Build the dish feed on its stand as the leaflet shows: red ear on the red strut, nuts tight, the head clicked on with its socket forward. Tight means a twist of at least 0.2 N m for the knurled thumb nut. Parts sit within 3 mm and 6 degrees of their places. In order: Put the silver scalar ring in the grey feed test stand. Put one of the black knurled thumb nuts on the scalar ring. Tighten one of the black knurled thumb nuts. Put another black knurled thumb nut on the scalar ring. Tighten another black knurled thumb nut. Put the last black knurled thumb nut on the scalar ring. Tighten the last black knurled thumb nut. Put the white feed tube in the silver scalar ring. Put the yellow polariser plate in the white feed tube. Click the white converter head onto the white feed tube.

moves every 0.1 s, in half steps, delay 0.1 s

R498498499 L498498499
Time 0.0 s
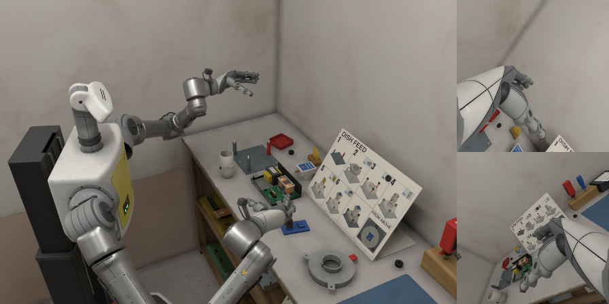C534 R523725514490523597599511508104t509490633i525612635m507613635r489613631e452766420 L518692648596521481479508403104t509510633i525388635m506387635r489387631e428752675

R498494499 L498494499
R497484500e502488501 L497484500e501486498
R496472499e500472503 L496470499e500472500
R496458499e500460503 L496456499e501460498
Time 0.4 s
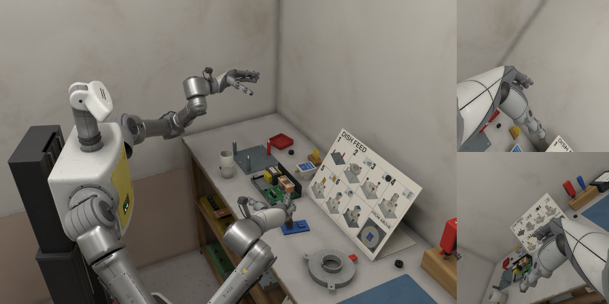C534 R523723514490523597599512508104t509490633i525612635m507613635r489613631e453765420 L518690649596521481479508403104t509510633i525388635m506387635r489387631e428751675

R497448497e504452501 L496448499e506452499
R498444499e507448501 L498444499e508448499
R498446499e507450501 L498446499e507450501
R498454499e503458503 L498454499e503458500
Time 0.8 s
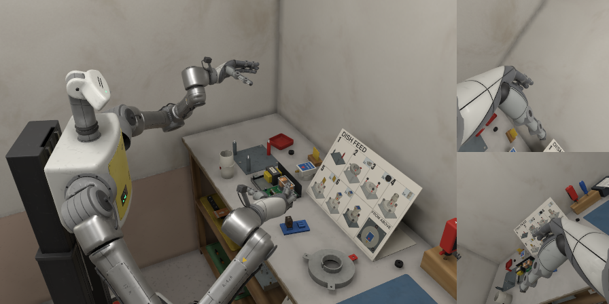C534 R523713514490523597599512508104t509490633i525612635m507613635r489613631e453756420 L518679648596521481479508403104t509510633i525388635m506387635r489387631e429742675

R498458499e500460503 L496458499e501460498
R497458500e500458503 L496458499e501460498
R497456500e502458501 L497456497e501458498
R498456499e502458501 L498456499e501458498
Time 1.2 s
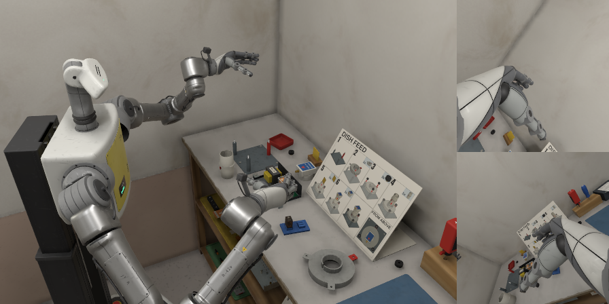C534 R523704514490523597599512508104t509490633i525612635m507613635r489613631e453747420 L517671649596521481479508403104t509510633i525388635m506387635r489387631e429733675

R498456499e502458501 L498456499e501458498
R497456497e500458503 L497456500e501458498
R496456499e500458503 L496454499e501458498
R496456499e500458503 L496456499e500458497
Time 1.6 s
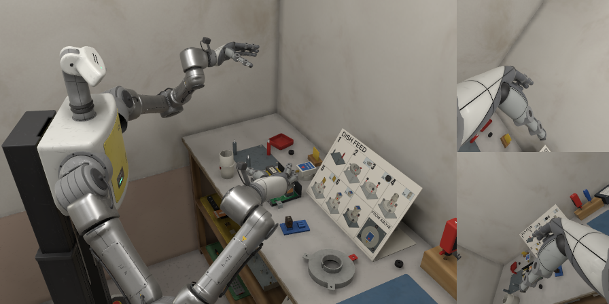C534 R523695514490524597599512508104t509490633i525612635m507613635r489613631e453738420 L518662649596521481479508403104t509510633i525388635m506387635r489387631e429724675

R497464500e496462505 L497464497e494464498
R498478499e496476505 L498478499e494476498
Re499490502
R498498499
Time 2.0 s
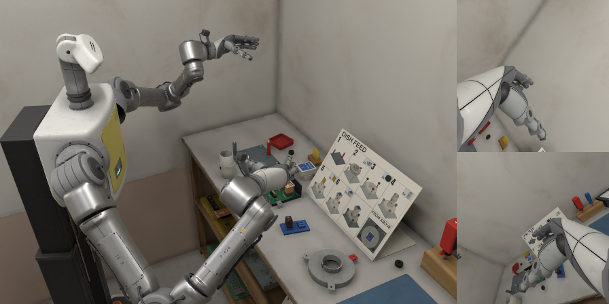C534 R523689514490524597599511508104t509490633i525612635m507613635r489613631e452730420 L517656648596521481479508403104t509510633i525388635m506387635r489387631e427716675

hold
hold
hold
B501499500
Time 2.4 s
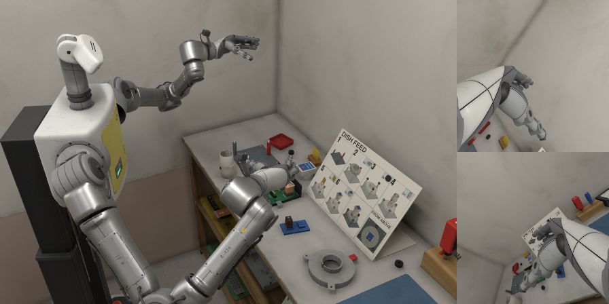C534 R524689514490524597599512508104t509490633i525612635m507613635r489613631e452730420 L518656649596521481479508403104t509510633i525388635m506387635r489387631e428716675

B506495500
B513490500
B521483500
B529477500
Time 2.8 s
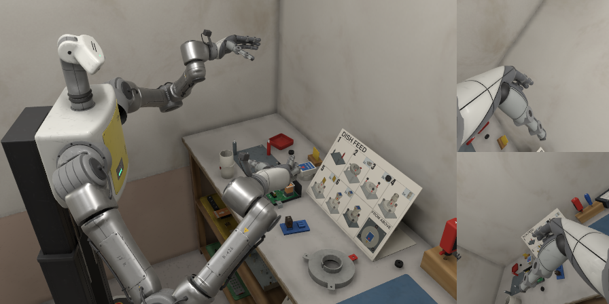C534 R526689512490524597599511508104t509490633i525612635m507613635r489613631e455730418 L520656647596521481479508403104t509510633i525388635m506387635r489387631e430716673

B536471500
B542466499
B548462499
B552459499
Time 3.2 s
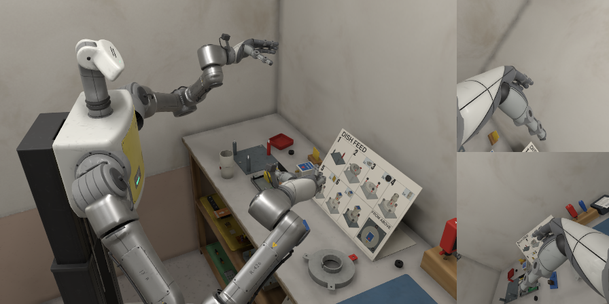C534 R543689500490524597599512508104t509490633i525612635m507613635r489613631e469730407 L537656634596521481479508403104t509510633i525388635m506387635r489387631e445716662

B554457500
B556455500
B557454499
B556455499
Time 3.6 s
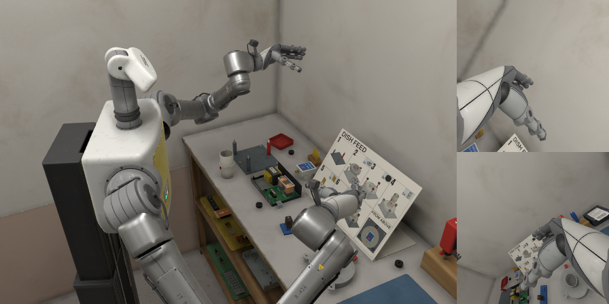C534 R566689483490524597599512508104t509490633i525612635m507613635r489613631e492730390 L561656617596521481479508403104t509510633i525388635m506387635r489387631e467716646

B554457499
B551459500
B547462500
B541467500
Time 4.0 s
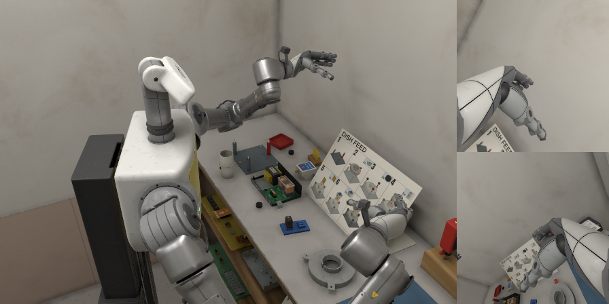C534 R586689467490523597599512507104t509490633i525612635m507613635r489613631e514730373 L581656601596521481478508403104t509510633i525388635m506387635r489387631e491716628

B535472499
B528478499
B521484500
B512490500
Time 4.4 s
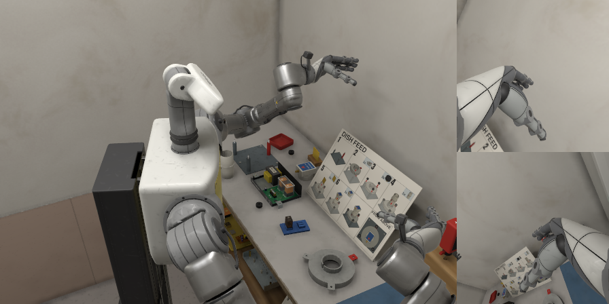C534 R602689455490523597599512507104t509490633i525612635m507613635r489613631e530730361 L597656589596521480478509403104t509510633i525388635m506387635r489387631e506716617

hold
hold
hold
hold
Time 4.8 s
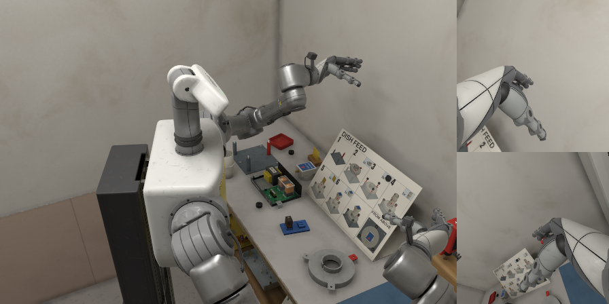C534 R604689453490523597599511507104t509490633i525612635m507613635r489613631e533730359 L599656587596521480478508403104t509510633i525388635m506387635r489387631e509716614

hold
hold
hold
hold
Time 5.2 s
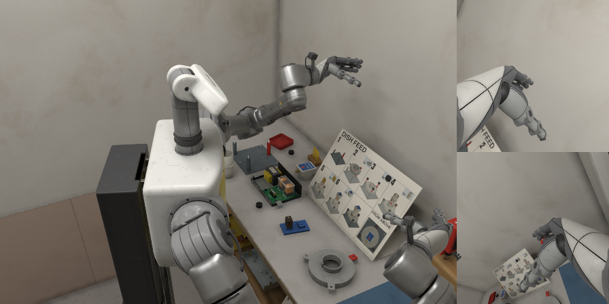C534 R605689453490523597599512507104t509490633i525612635m507613635r489613631e533730359 L600656587596521480478508403104t509510633i525388635m506387635r489387631e510716614

hold
hold
hold
hold
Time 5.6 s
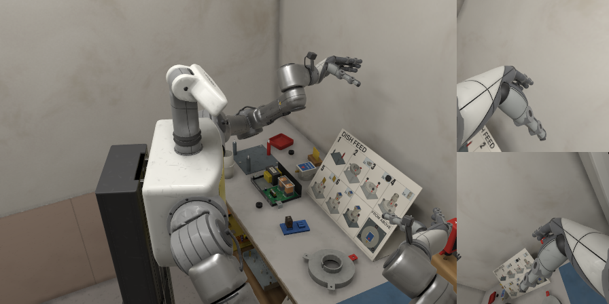C534 R604689453490524597599512507104t509490633i525612635m507613635r489613631e533730359 L599656588596521480478508403104t509510633i525388635m506387635r489387631e509716614

Lr499514501
Lr498542493
Li501500500r500565465
Lr501551445
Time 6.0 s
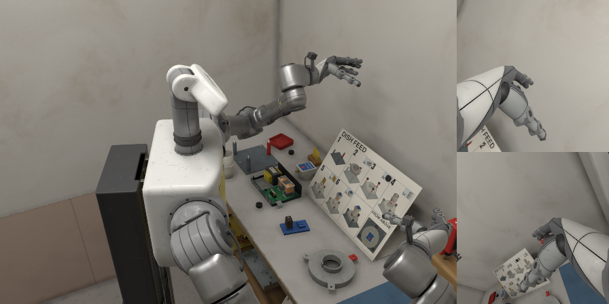C534 R604689453490523597599512507104t509490633i525612635m507613635r489613631e533730359 L599656587596521480478508403104t509510633i525388635m506387635r487417629e509716614

Lr502526453
Lr501505477
Lr501501493
Lt500497501i500501501m500501500r500500495
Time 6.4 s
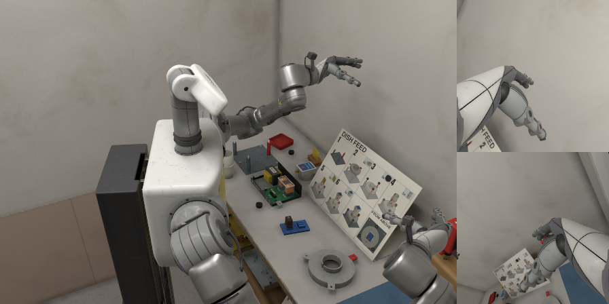C534 R604689453490524597599512507104t509490633i525612635m507613635r489613631e533730359 L599656587596521480478508403104t509510633i526388635m506387635r489457576e509716614

L501506493505500504500t501494501i500505501m500504500
L504520483511502509500t501494501i500508501m500508500
L510536472520502517500i500508500m500505500
L515548463526504522500t500497499m500505500
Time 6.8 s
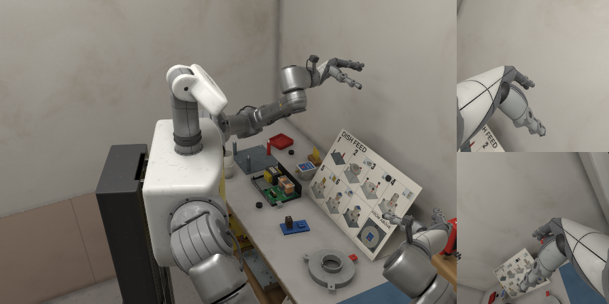C534 R604689453490524597599512507104t509490633i525612635m507613635r489613631e533730359 L600659585595526481477512403092t510504634i525397638m506393635r489457572e509716615

L521560452532506527500m500504500e510472510
L524572445537510533500t501497500i500498499
L528578440542512537500t500498500
L530580439541516539500t500492501i500503500m500504500r500499498
